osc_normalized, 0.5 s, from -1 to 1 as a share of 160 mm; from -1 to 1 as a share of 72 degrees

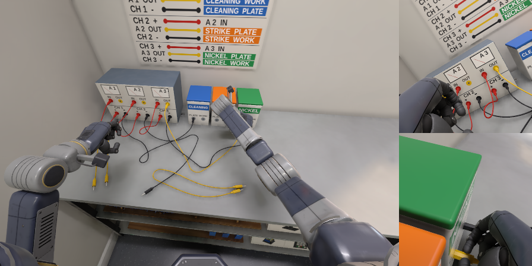R 699 -207 38, 46 -4 -89, -15 -99 -4, 0, tips 17 35 107, 19 56 109, 7 45 62, -10 43 56, -22 42 51. L 471 271 179, 48 -15 -87, -88 0 -48, 10, tips 17 -29 106, 18 -65 108, 7 -44 74, -10 -40 66, -21 -39 60. Base. Head 0 46. Camera 114 1 582, 70 0 -72, 0 -100 0

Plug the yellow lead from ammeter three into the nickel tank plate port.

[0.000, 0.000, 0.000, 0.000, 0.000, 0.000, 0.81, 0.000, -0.027, 0.003, -0.005, 0.044, -0.006, -0.003, -0.001, 0.043, 0.001, -0.011, 0.033, 0.001, -0.010, 0.020, 0.000, 0.000, 0.000, 0.000, 0.000, 0.000, 0.78, 0.000, 0.000, 0.000, 0.000, 0.000, 0.000, 0.000, 0.000, 0.000, 0.000, 0.000, 0.000, 0.000, 0.000, 0.000, 0.000, 0.000, 0.000, 0.000, 0.000]
